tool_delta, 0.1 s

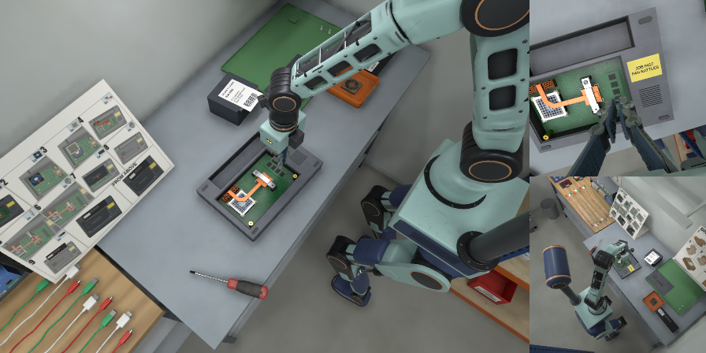R 45 800 449, 1 100 1, 66 -1 75, 7. Base. Camera 884, 0 89 45, 100 0 0

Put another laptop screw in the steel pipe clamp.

R485456505501500500493 B500500500
